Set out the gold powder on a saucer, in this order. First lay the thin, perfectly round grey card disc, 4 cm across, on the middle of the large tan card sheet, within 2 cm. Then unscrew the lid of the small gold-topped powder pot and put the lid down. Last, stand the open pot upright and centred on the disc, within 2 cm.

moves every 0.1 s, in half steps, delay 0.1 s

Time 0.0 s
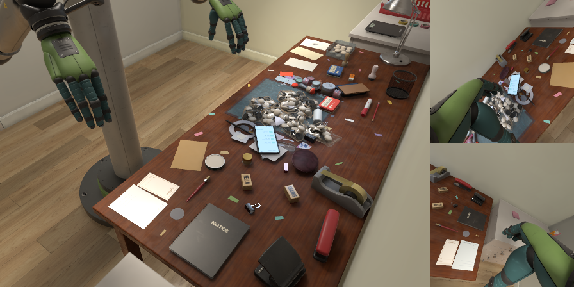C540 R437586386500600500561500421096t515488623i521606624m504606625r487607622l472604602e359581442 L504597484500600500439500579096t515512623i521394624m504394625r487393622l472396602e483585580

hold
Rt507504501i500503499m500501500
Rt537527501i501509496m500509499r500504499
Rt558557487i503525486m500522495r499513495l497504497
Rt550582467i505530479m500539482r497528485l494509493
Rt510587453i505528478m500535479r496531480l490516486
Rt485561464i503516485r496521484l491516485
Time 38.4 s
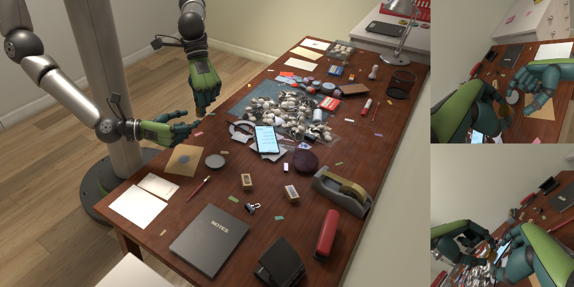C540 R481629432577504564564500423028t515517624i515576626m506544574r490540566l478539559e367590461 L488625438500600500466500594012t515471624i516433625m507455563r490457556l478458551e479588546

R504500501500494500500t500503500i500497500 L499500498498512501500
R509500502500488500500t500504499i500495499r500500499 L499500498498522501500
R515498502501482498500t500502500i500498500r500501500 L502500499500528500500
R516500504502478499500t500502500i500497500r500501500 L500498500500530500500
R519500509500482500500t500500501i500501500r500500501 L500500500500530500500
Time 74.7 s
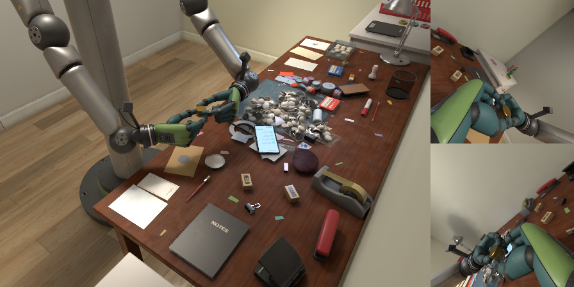C540 R488629436562498579579497438012t515528625i515566625m507545562r490543556l478542551e392578454 L490626439407502462462499593011t515471624i516434625m506457570r490460561l479460556e481582533

Lm500500497r500500497l500500498
hold
Lt502483495i502515495m500500497r500499497l500499498
Lt501492498i501508498m500500499r500500499l500500499
Lt500499500i500501500m500500501r500500501l500500501
Lt500501500i500499500
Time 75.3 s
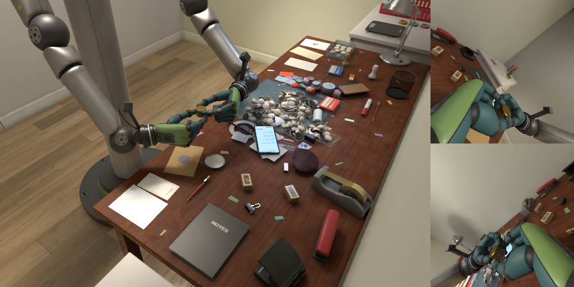C540 R488629436562498579579498438012t515528625i515566625m507545562r490543556l478542551e392578454 L490626439407502462462499593012t515472624i515433625m506457566r490460558l479460553e481582533

Lt500501500i500499500
Lt500502500i500499500m500500501
Li500499500
hold
hold
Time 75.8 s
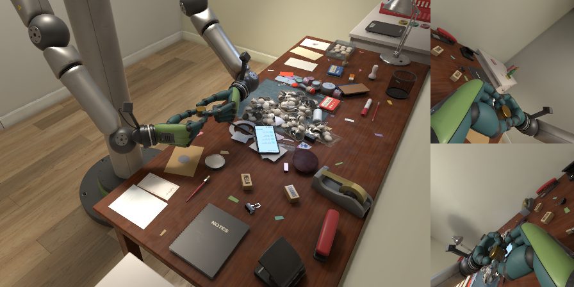C540 R488629436562498579579498438012t515528625i515566625m507545562r490543556l478542551e392578454 L490626439407502462462499593016t515475624i515432625m506457568r490460560l478460554e481583533

hold
L498500499
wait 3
Li500499500
L498500499
hold
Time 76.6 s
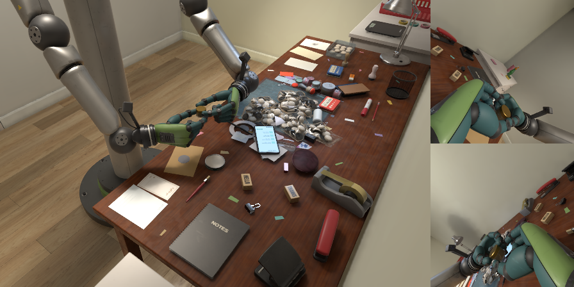C540 R488629436562498579579498438012t515528625i515566625m507545562r490543556l478542551e392578454 L490626438407502462462499593016t515475624i515431625m506457568r490460560l478460554e481583533

hold
hold
Lt501494500i500504500m500500507r500500506l501501505
hold
Lt501499500
Lt500495498i500504499m500499501l500500501
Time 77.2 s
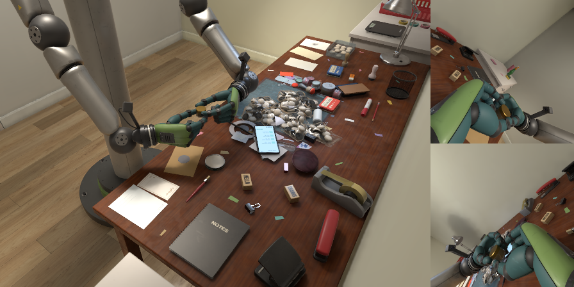C540 R488629436562498579579498438012t515528624i515566625m507545562r490543556l478542551e392578454 L489626438407502462462499593014t515473625i515432625m506457574r490460565l479461559e481583533

Lt501486496i502512497m500500498r500500498l500499498
Lt502477493i503520494m500500497r500500497l500500497
Lt502477493i503521493m500500497l501500497
Lt503477493i503521493m500500497r500500497l501500498
Lm500500497r500500497l501499498
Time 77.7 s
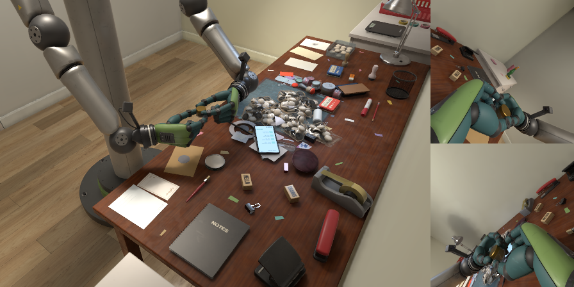C540 R488629436562498579579497438012t515528624i515566625m507545562r490543556l478542551e392577454 L489626438407502462462499593011t515471624i516434625m507457571r490460563l479461556e481583533

Lm500500497l500500498
Lt502477492m500500497r500500497l500500498
Rt502528490i505472489m500499501r500500501 Lt504467486i504531486m500500497l500500498
Rt504540481i508460480 Lt505460481i506538481m500500497r499499498l500499498
R501504502500504500500t504541480i508460479m500500501 L500500500500496500500t506459480i506539480m500500497r499499498
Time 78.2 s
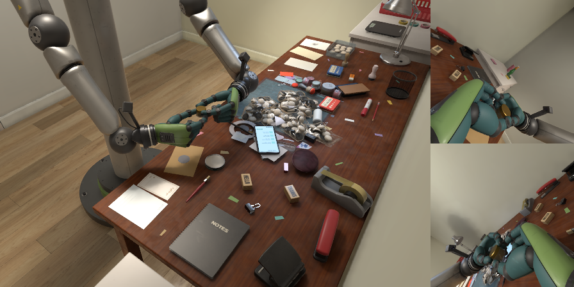C540 R488629436561498579579497438012t515528624i515566625m507545562r490543556l478542551e392577454 L489626438407502462462499593011t515471624i517434625m507457567r491460559l479460553e481583533

R499502502500514500500i508459478r500500499 L499500502500486500500l500499499
R497500505500520500500 L497500503500478500500m500499498r500499499l500499499
R495500505500522500500t505539481m500500499 L495498503500474500500
R499500502502526499500 L497500503500470500500e455532558
R497500505500528500500t505536483i509455477 L493500504500468500500i508541479r500499499l500499499
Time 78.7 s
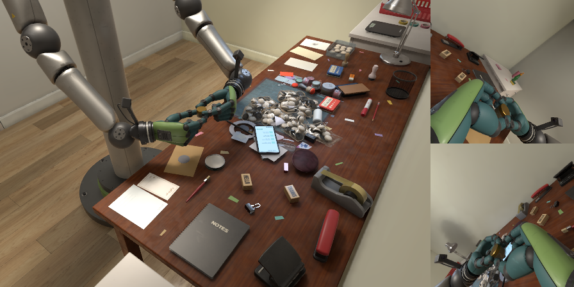C540 R488629437572498570570497428009t515532623i515569626m507545563r490543556l478542551e378588462 L489626438415502448448499585010t514469624i515433625m507456563r490458557l478459552e472590546

R495500503500526500500 L495500505500470500500
R498500501499518498500 L499500502498480501500t507464483r500499499
hold
hold
hold
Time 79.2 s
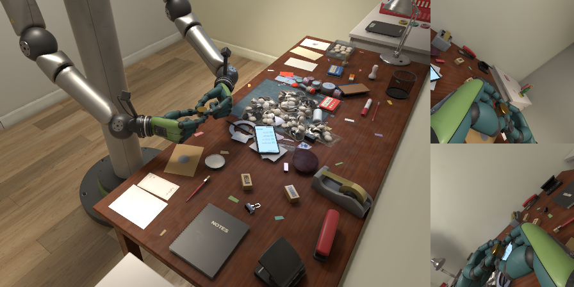C540 R488629437581498559558497419009t515534623i514570626m507545562r490543556l478542551e374591468 L489626439424502435435500576008t514466623i514430626m507455563r490457556l478458551e466594551

R499500502500512500500e486510518 L498500501500484500500
R497500505500524500500t505534484 L497500503500472500500
R496500507500528500500 L493500506500468500500t507467484i509543478
R499500504500528500500t504531485i509453476e490514556 L497502503501468502500
R499502502500530500500e493512552 L497502503501466502500t506469486
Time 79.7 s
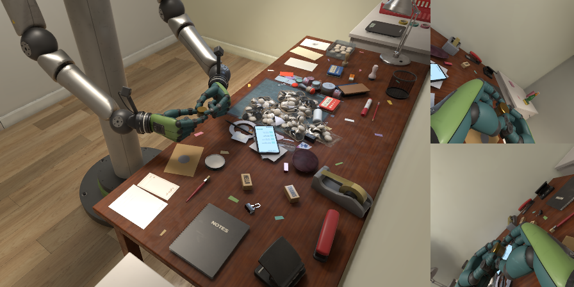C540 R488629437588498547546497412008t515535622i514572626m507545562r490543556l478542551e371594477 L488626439436502423423500564008t515464622i514429626m507455563r490457556l478458551e454597556

R497502503500528500500e497508551 L497500503500468500500
R499500502502518499500t504533484i509453474 L497500505500480500500t503467484i509545476
R500500500 Lt504464482i509544477
Rt505535483i509455476
L500500500
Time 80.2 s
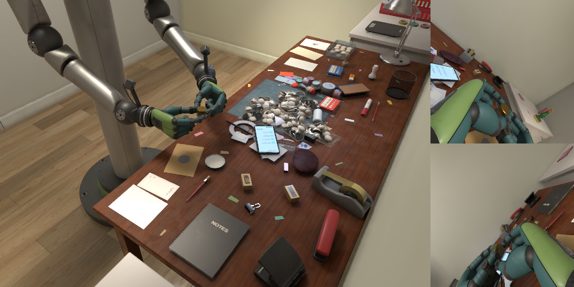C540 R488629437595497532532497405010t515532624i515568625m507545562r490543556l478542551e371596484 L488626439451502413413499549010t516468624i515432625m507455563r490457556l478458551e445598556

Rt505534485i508459481 Lt502472488i506534486
Rt504529488i507464485 Lt501490497i502512497
Rt503525490i506467487 Lt500501500i500499500
Rt503523492i505470489 Lt500501500i500499500
Rt503522492i505472490 Lt500501500i500498500
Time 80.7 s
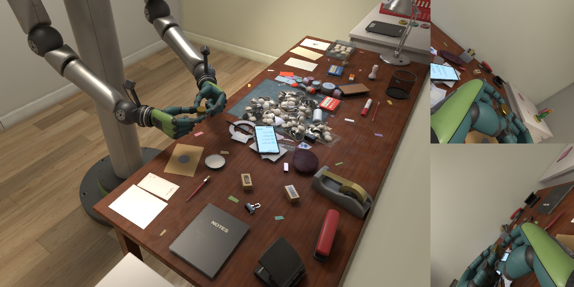C540 R488629437595497532532497405011t515530624i515567625m507545562r490543556l478542551e371596484 L488626439451502413413499549013t516470624i515430625m507455563r490457556l478458551e445598556

Rt502521493i501473490 Lt500501500i500498500
Rt504520494 Lt501505500i500494500m500500502r500501502l500501501
Rt505520494i500475491 Lt500510500m500501506r500503503l501503503
Ri503477492 Li500498500m500502507r500502506l501503504
Lt499504500i500501500m500501507r500501504l501501505
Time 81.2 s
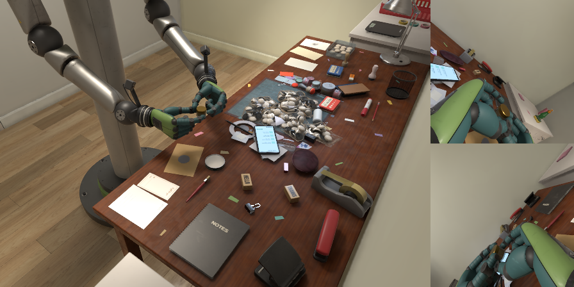C540 R487629437595497532532497405012t515528625i515566625m507545562r490543556l478542551e371596484 L489626439451502413413499549023t516479624i515425625m507456567r490460558l478460553e445598556

R500500500 Lm500500505r500500503l500500503
Rt503521493i504479493 Lm500499504r500500502l500500502
Lr500500502l500500502
L500498500r500500502
L500494500501500498500t499501500r500500502l500500502
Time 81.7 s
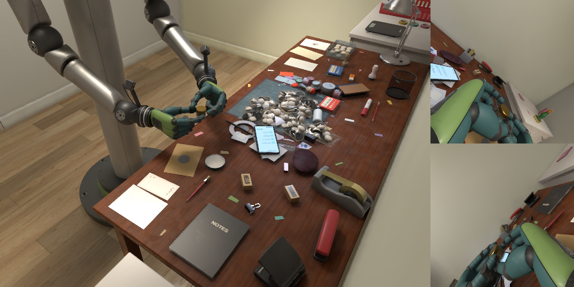C540 R487629437595497532532497405012t516528625i516566625m507545562r490543556l478542551e371596484 L489626439451502413413499549024t516480624i515426625m507456574r490460563l478461557e445598556

L500490500510502491500r500500502
L502486499519506485500r500500502
L501482498523508479500l501500501
L501482498525508477500
L499486498522506482500
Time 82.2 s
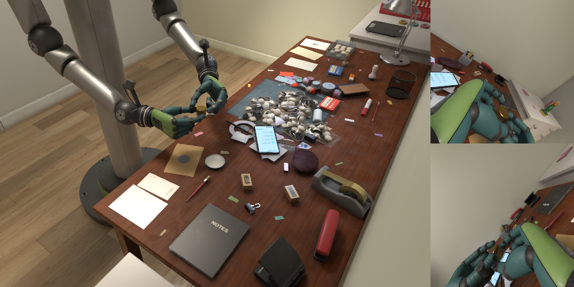C540 R488629437595497532532497405012t516528625i516566625m507545562r490543556l478542551e371596484 L489624439449517416415502552025t515481624i515426625m507456574r490460566l478461559e454597564

L500490500517504485500e594472533
L498490501513506488500e547484514
R500500500500498500500 L498492499515506486500t500499500e497502497
R500500500500490500500 L497494497522506482500e460514484
R501500496500484500500 L499494496525506479500e454516477
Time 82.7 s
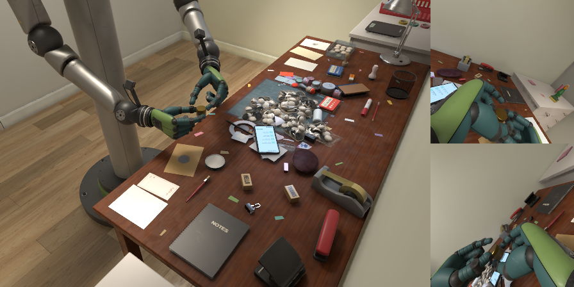C540 R488629437594497533533497406012t516528625i516566625m507545562r490543556l478542551e370595482 L488622439449541424419507558025t515481624i515426625m507456574r490460566l479461560e467594569

R500500494500482500500 L501496498527506476500e466512474
R501500496500480500500 L501496498527508476500e481506474
R503498497500478500500e509488458 L499494496527508476500e495502474
R503500495500476500500e516486458 L499494496527508476500e515496479
R503500495500474500500 L499492496527508476500e526492481
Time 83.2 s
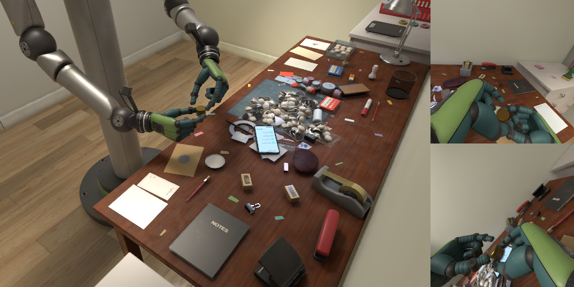C540 R488629437586497551550497414012t516528625i516566625m507545562r490543556l478542551e372593471 L488621438457568441425509565024t515480624i515426625m507456574r490460566l479461560e464595563

R503500495498474501500 L499494496529508476500e523494477
R503500495498474501500 L497494495529508476500
R503500495500476500500 L497494495527508478500
R503500495500478500500 L497494495525508479500
R503500497500480500500 L497494497525508477500
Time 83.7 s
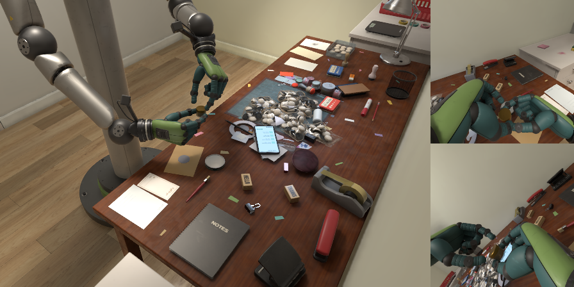C540 R488629437574497568568497426012t516528625i516566625m507545562r490543556l478542551e378587460 L488620438469587462431507572024t515480624i515426625m507456574r490460566l479461560e468594557

R504500499500482500500 L495496495527508476500
R502498499500486500500 L497496495529508476500e536482465
R500498500500492500500 L497496495527508478500e545476467
L499496496525508479500
L497498497523508479500
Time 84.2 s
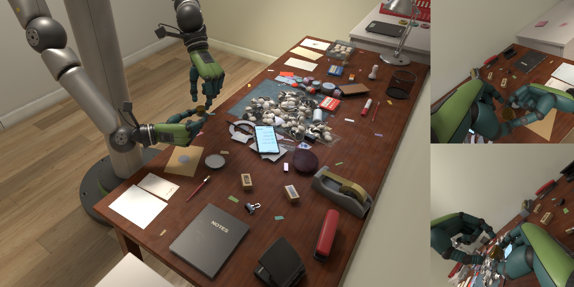C540 R488629437563497577577497437012t516528625i516566625m507545562r490543556l478542551e390579454 L488619438490599489438503579024t515480624i515426625m507456574r490460566l479461560e476589546

L497498497518522483500
L498500499510558491500e538482502
L499500498503588497500
L500502500500602500500
L502500499499604502500
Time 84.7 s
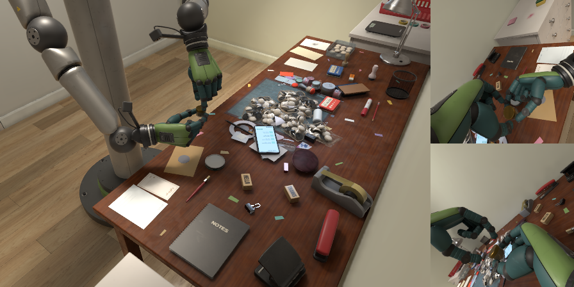C540 R488629437563497578577497437012t516528625i516566625m507545562r490543556l478542551e390579454 L488619438501600501483499599024t515480624i515426625m507456574r490460566l479461560e488582545

L502500499499602502500
L500500500499602502500
L500500500499604502500e524458442
L499498498499602502500e506460424
L499500498499602502500
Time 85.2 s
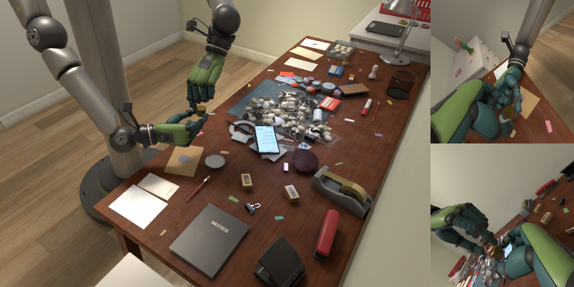C540 R488629437563497577577497437012t516528625i516566625m507545562r490543556l478542551e390579454 L488620438501600501571499570024t515480624i515426625m507456574r490460566l479461560e499569533

L499500498499586502500
L499498498501546502500
hold
L501500502500502500500
hold
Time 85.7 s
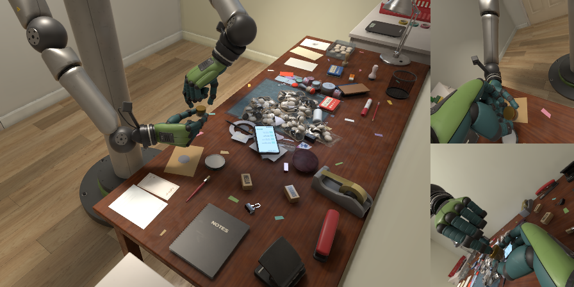C540 R488629437563497577577497437012t516528625i516566625m507545562r490543556l478542551e390579454 L488620438500600500596500528024t515480624i515426625m507456574r490460566l479461560e497564522

hold
hold
hold
R500502500
hold
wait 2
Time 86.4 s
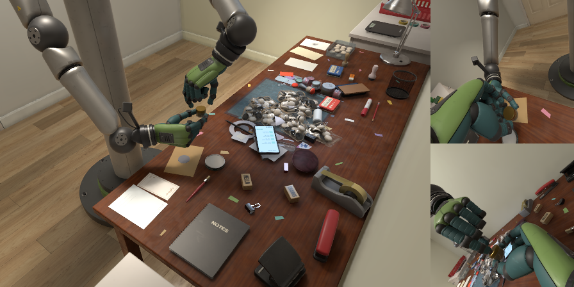C540 R488629436563497577577497437012t516528625i516566625m507545562r490543556l478542551e391579454 L488620438500600500596500528024t515480624i515426625m507456574r490460566l479461560e497564522

hold
hold
Re496498493
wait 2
Re497496490
R499500498t504521493i502480493 L500502500i500501500
